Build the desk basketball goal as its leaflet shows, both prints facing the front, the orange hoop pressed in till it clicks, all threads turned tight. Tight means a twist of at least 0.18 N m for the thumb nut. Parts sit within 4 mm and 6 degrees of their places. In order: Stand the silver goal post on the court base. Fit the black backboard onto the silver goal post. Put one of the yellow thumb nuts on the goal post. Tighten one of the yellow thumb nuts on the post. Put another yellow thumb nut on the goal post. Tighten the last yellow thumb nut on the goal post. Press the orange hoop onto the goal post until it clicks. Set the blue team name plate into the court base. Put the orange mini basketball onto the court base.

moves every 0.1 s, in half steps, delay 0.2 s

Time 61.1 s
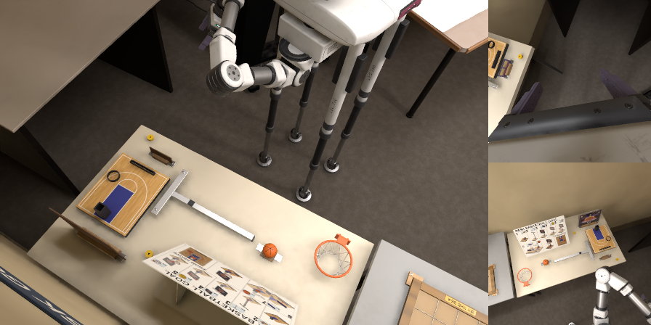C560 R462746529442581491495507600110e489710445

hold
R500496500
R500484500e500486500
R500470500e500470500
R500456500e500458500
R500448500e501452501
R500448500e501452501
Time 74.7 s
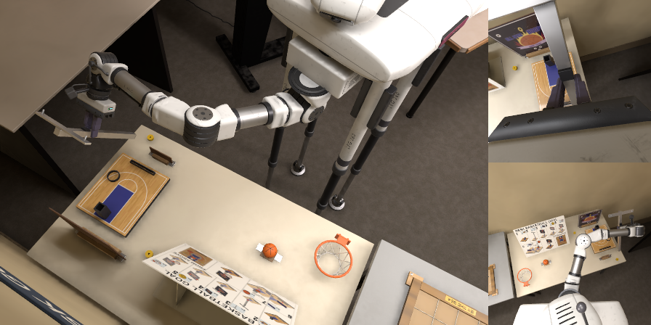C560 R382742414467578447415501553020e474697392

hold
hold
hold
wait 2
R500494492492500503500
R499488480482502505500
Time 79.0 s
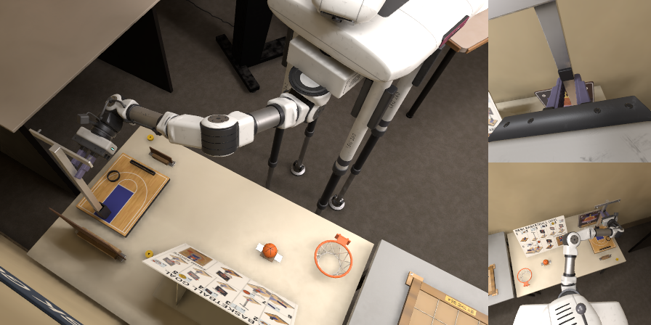C560 R384729370452523415413500549020e487688378

R502460504503500500500e508490497
R501478525510500495500e498508496
R496506548518500489500
R492526571525502485500
R491534587529502483500
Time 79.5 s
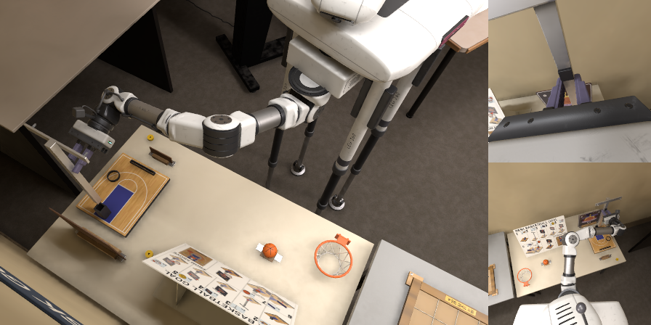C560 R384724373452530417413499550020e489687377

R493538591529500483500
R493540594530500482500
R494540592530502482500
R494536589529502483500
R495532579526500486500e475508539
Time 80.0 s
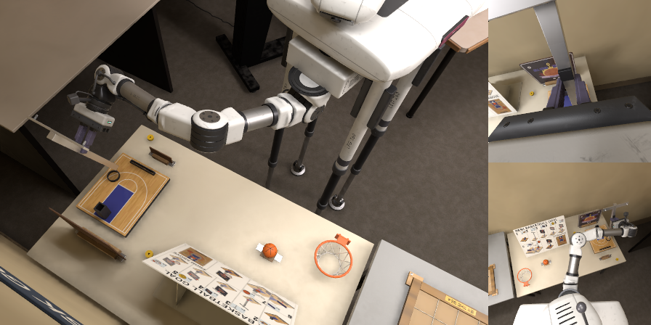C560 R382734395459557429413500550020e480692384

R495528568522500488500
R495520553518500489500
R497514538512502492500
R499506518
R500502508503500500500
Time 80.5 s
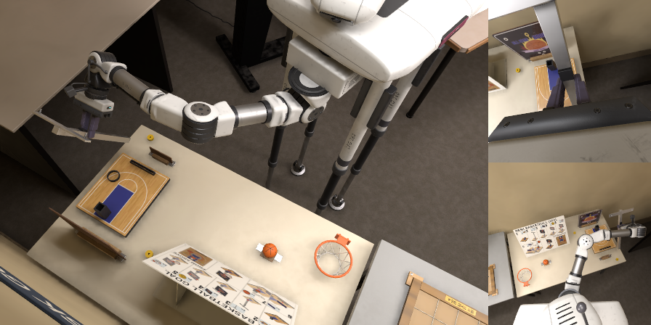C560 R380741413467575443413500550020e474696393

hold
hold
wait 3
R500494492494500500500
R499490483487502502500
R500482473476502505500
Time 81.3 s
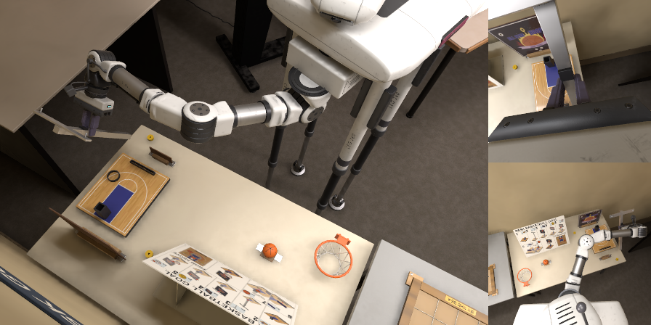C560 R380742414468576444413500550020e473697394

R500478465471502508500
R498474460466502510500
R497472459465502509500
R498472460465502509500
R498472460465502509500
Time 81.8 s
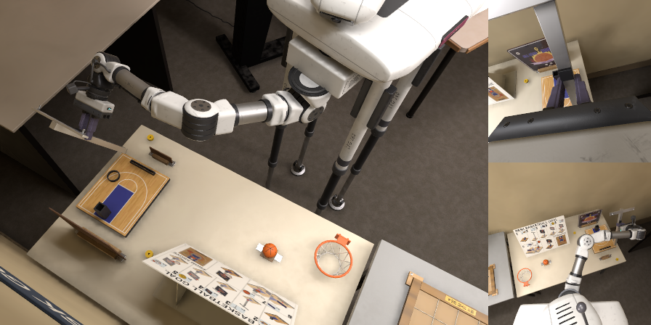C560 R380738407463561430414506551020e474694394

R498472460464502510500
R498472460464502510500
R500472462465502509500
R500472462465502509500
R498472463466502510500
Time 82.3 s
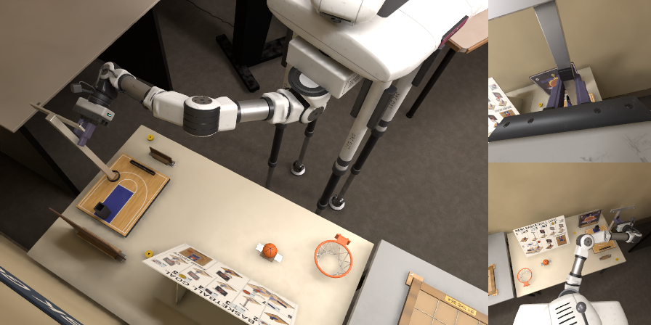C560 R379731396457532416414515549020e476690394

R499476469471502508500
R499488475476502505500
R501502482482502505500
R499516489489500503500
R500526497
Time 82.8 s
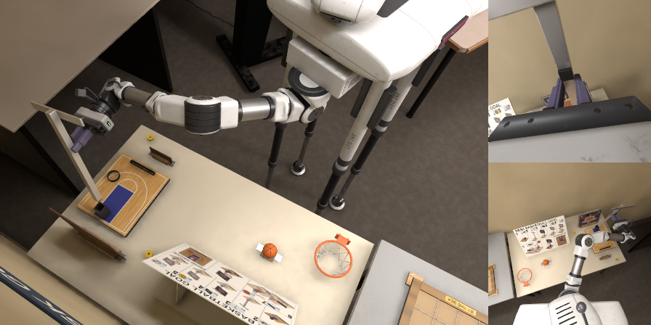C560 R379725388454505412414522546020e476688394

R500520500
R500508500
hold
hold
hold
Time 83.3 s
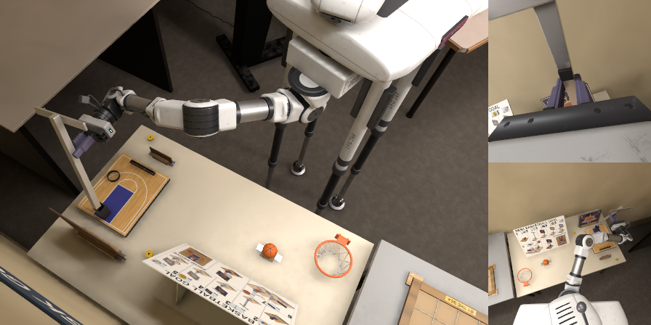C560 R379729386454500411414523545020e475691394

R504502501
R507504504
R507508504
R503510503
R499510507
R498504511
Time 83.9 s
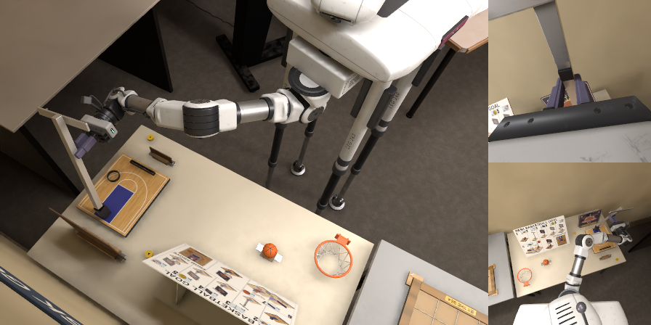C560 R380731387453500411414523545020e475691393

R499500510
R500496500504500501500
R505494480513500504500
R511490461522500506500
R515490451527502509500
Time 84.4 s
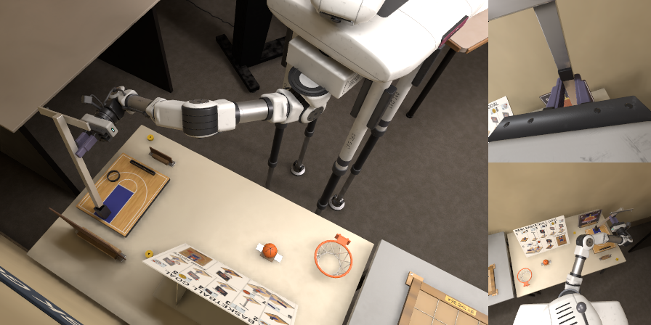C560 R380731388454502411414522546020e475692394

R513492450527502509500
R512496451523500507500
R511498456520500508500
R510500463516500506500
R507500471513500506500e520490481
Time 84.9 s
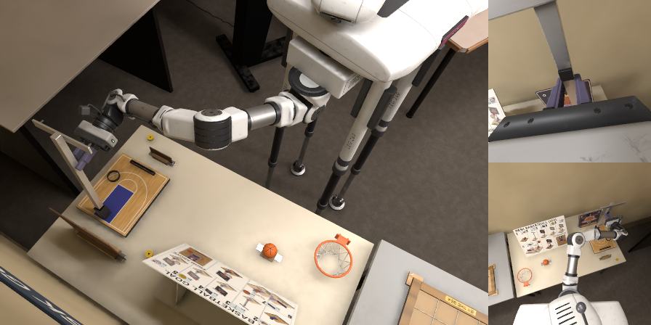C560 R383730376453519414413506549020e483689383

R504500484e511494491
R501500493
R500500497501500501500
R500500500
R499500501500500500500
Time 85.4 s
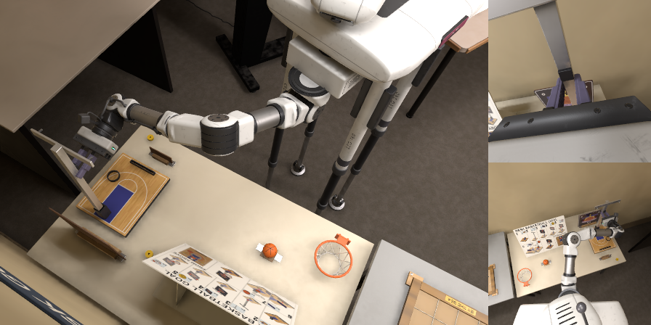C560 R385730370452524416413500550020e488687378

hold
hold
R501510499501500501500
R501522499
R500534497
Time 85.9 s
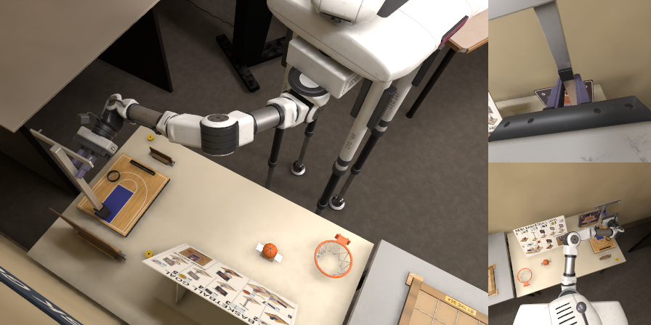C560 R384730370452525416413500549020e488687378

R499536499
R500534497
R500532497
R500528497
R499520499
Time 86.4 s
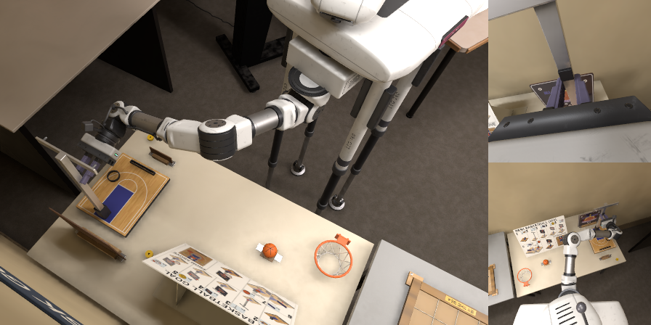C560 R385739370452525416413500550020e486692377

R499514499
R499508499
R501504499
R500502500
hold
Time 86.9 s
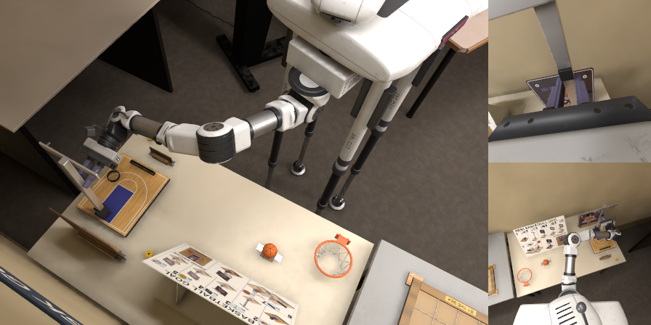C560 R385744370452526416413500550020e485695377

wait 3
R500500500
R500502500
R500506500
R499506499
R500500500
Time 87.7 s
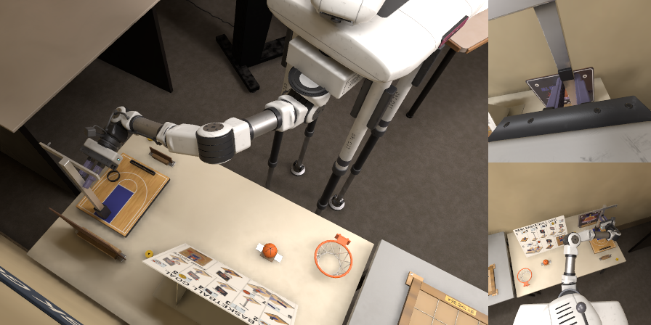C560 R385744370452525416413500550020e485695377

hold
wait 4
R500500500500500500525
hold
hold
hold
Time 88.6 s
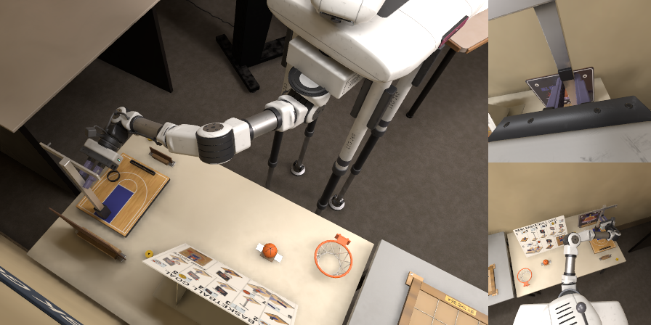C560 R385744370452525416413500550020e485695376

hold
hold
hold
hold
hold
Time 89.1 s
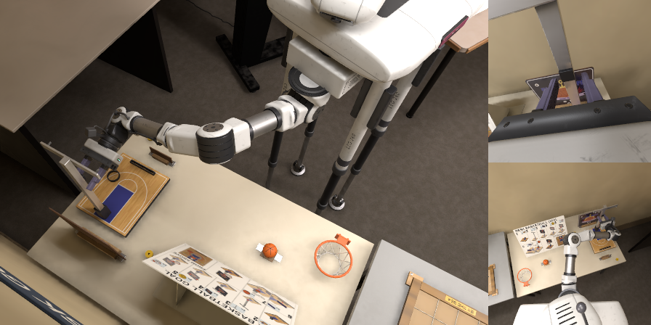C560 R385744370452525416413500550045e485695376

hold
R511500518
R523498537
R539492552500506500500
R553484546501512499500
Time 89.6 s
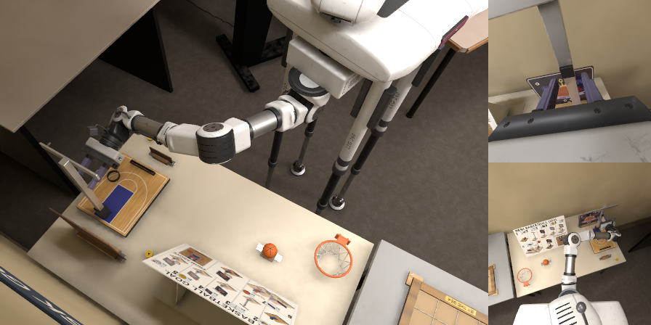C560 R386744372452525416413499550045e485695377

R555476505506522497500
R551470462507532495500e605468420
R550468440508536494500e633490402
R550468437508538494500e643506409
R547468440507538493500e646518420
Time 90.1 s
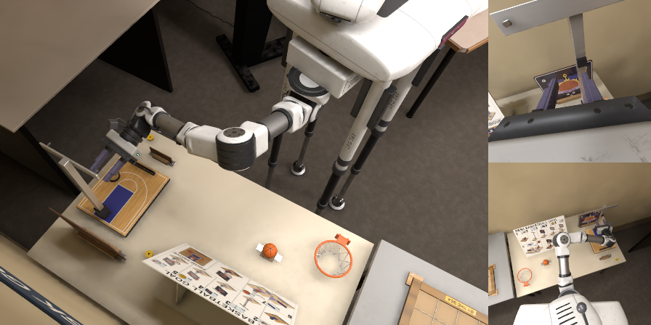C560 R399739374438529427424499565045e498688367

R544468443507538493500e644532434
R535474453505538494500e629536450
R524480465504538493503e604518473
R511490483504538493500e577504487
R500496494505538491521e555510490
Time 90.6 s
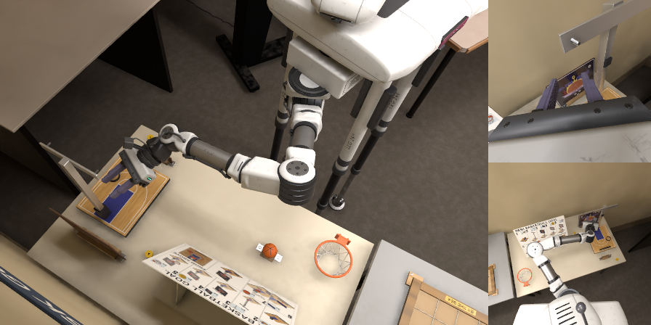C560 R410732361420538454450499587045e534693348

R493502502504538490500
R492502500502538491534e526490502
R493502502502538491500e517492502
R493504502504538490530e510496501
R490506499501538490500e500510497
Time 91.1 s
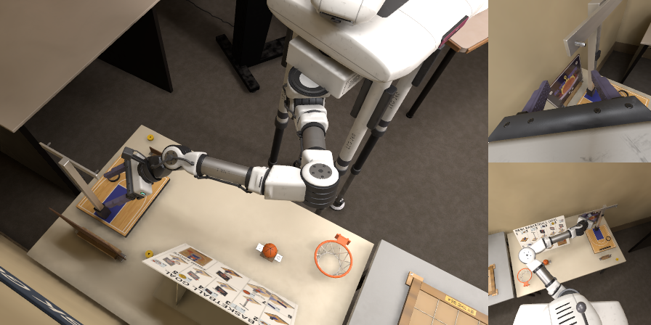C560 R410731360413546484482499598087e548693347

R488506495500536492500e491538489
R487508491500538492500e481568482
R487512488499540489500e470586483
R485514487498540490500
R485514487498538490500
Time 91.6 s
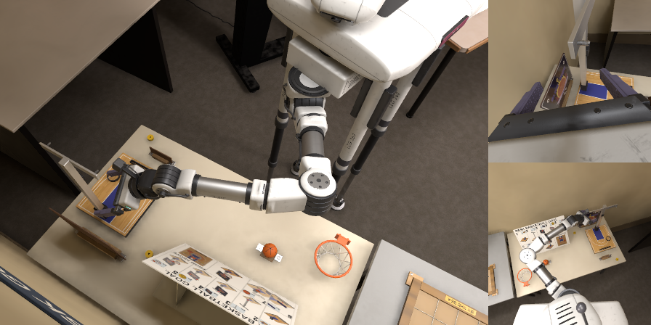C560 R407733358417554513514498599110e547700345

R487512488497536492500
R488510489497532494500
R491508489498524496500
R494506492498516496500
R497502497497510497500
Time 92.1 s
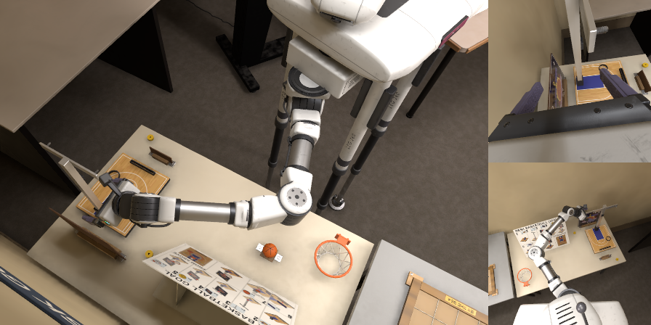C560 R403736354429560536544498590110e534716344

R499500499499504499500
hold
hold
hold
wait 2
R488508495500500500490
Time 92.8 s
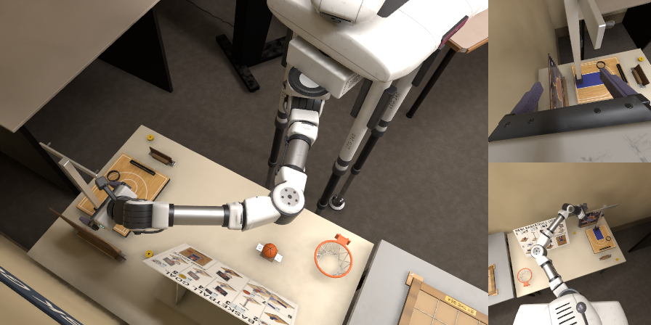C560 R403736353432562540549498587110e530717345

R473518488500500500464
R451534480
R436544472500500500460
R431546469503500500460
R434544472503500500460
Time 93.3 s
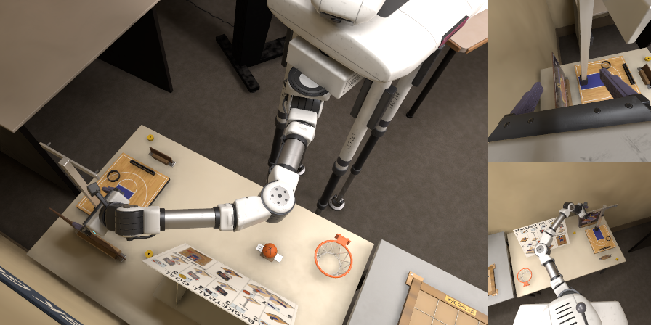C560 R395741350432562540549498587104e524719347

R448542480500500500460
R465540487499500501472
R480538492
R489538498500498500500
R493536502
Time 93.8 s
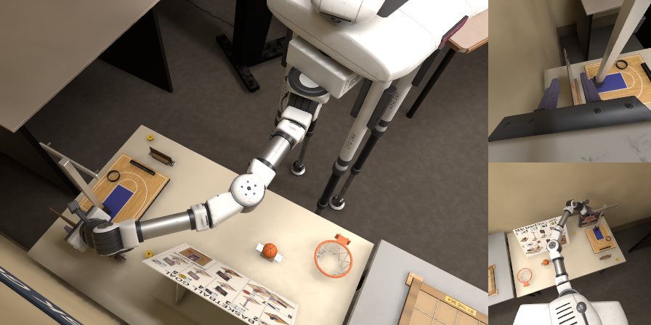C560 R382752344433561541550497586040e505724355

R496530502
R499520501
hold
hold
hold
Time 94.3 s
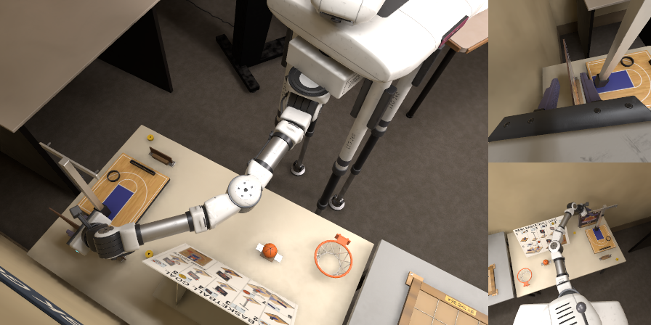C560 R381759345433562541550497587040e504728356

R501500499500500500460
hold
R500500500
hold
hold
hold
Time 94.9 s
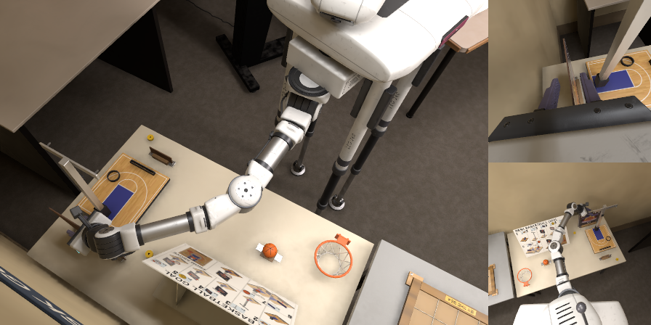C560 R381759345433562541550497587032e504728356

hold
hold
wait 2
R500478500
R500452500
R501426499
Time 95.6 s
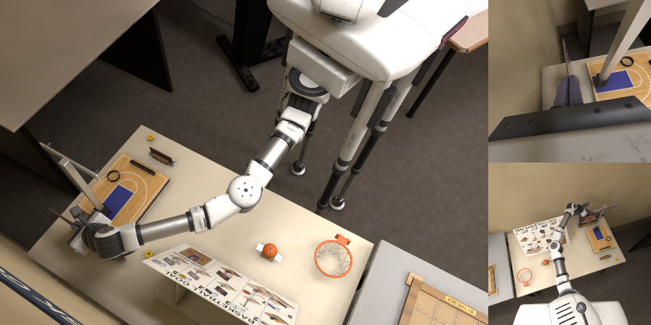C560 R381759345433562541549497587003e504728356

R508412497
R525406496
R544402494
R555402493499502501500
R559402495
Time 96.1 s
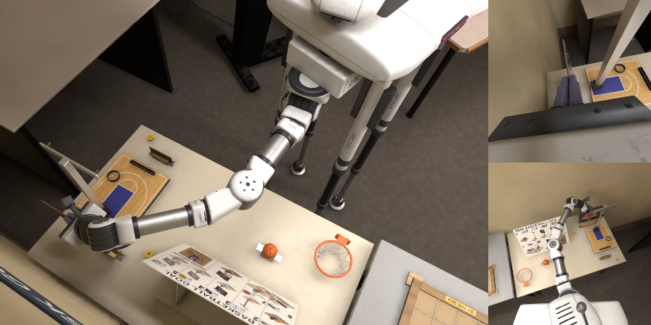C560 R383741344433562541549497587003e505718355

R558404496
R558404496
R559404495499500501500
R558402493
R563406493
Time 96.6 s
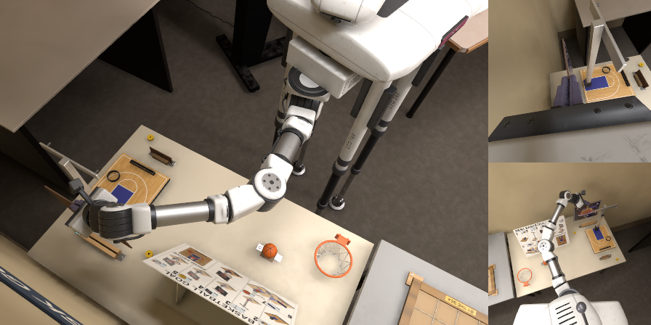C560 R398716343433562541550497587003e518707350

R569414493500502500500
R580428489
R591442486499500501500e572472490
R601456484499500501500e586482489
R607464484
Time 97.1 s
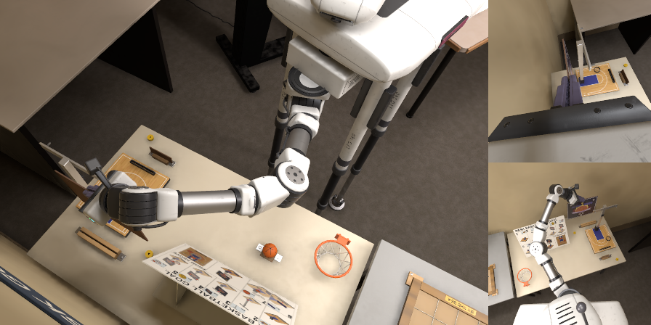C560 R415693340432562540550498587003e530696348

R607468484
R604470487499502501500
R592476506
R569484531
R515500560
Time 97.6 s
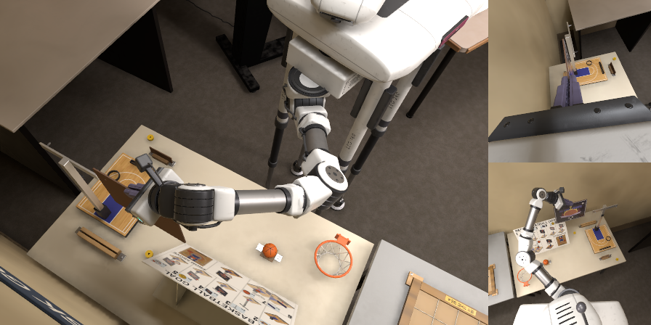C560 R442683336432561539550500587003e553694346

R465516579
R437524589
R436524591499500501500e477488501
R437522589
R437522589
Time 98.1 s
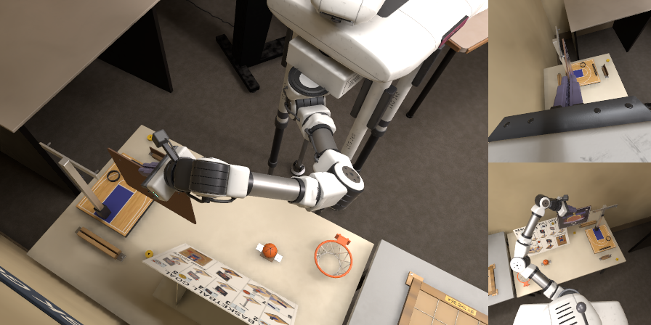C560 R444684352432561539550500587003e560695347

R435524589
R436524588
R443522580
R449518573
R459514557
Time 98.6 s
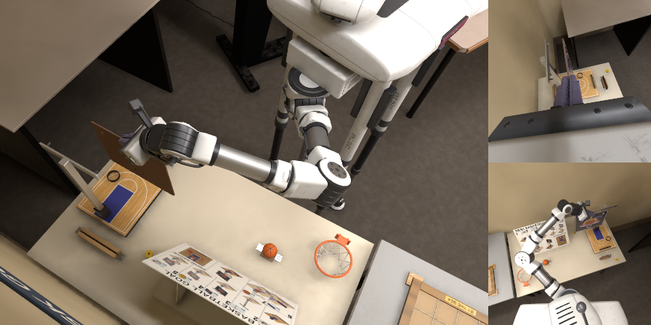C560 R427691375431561539550501586003e551691347

R471510541497500500500
R484506521
R493500510500500500500
hold
hold
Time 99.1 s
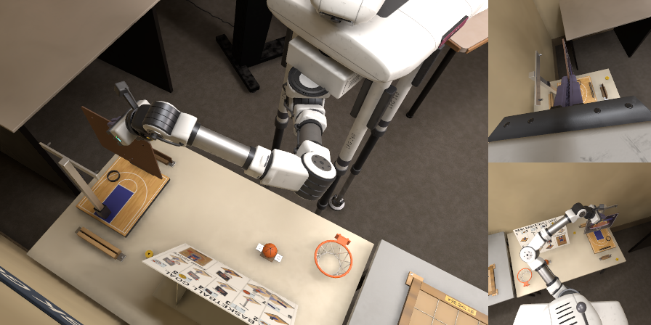C560 R418694389431562538550502586003e543687349

hold
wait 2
R483510495
R461522492500498500500
R433538487
R414548484503498500500
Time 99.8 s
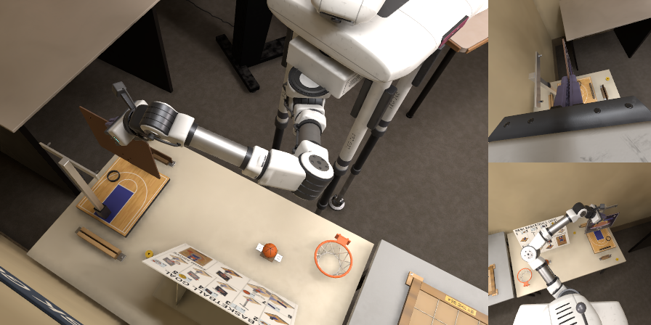C560 R416695389431561539550502586003e541687349

R407552483503498500500
R412550484500496500500
R428538483
R445526480500498500500
R465514476
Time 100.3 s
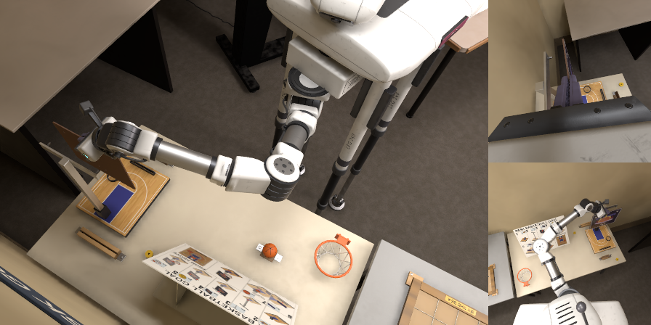C560 R394708385431562538549501587003e523693351

R481504477
R489498479
R491498483
R492500485
R494500486
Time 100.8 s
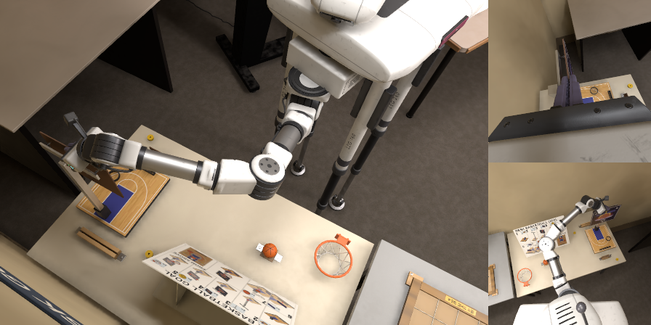C560 R387710379431562538548501588003e515697353

R495498490
R497498494500498500500
R499498499
hold
hold
R498500496
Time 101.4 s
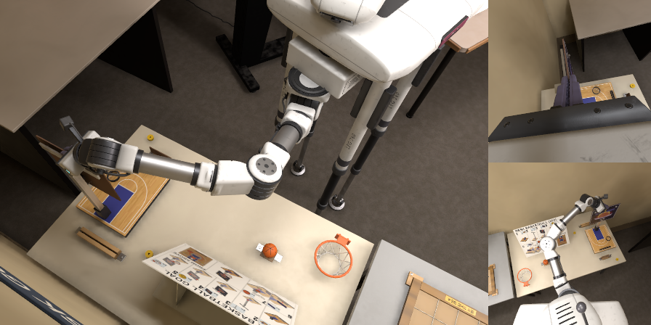C560 R385710377431561538548500588003e514697354

R495500493
R494500492
R494500492499500501500
hold
R498500493499500501517
hold
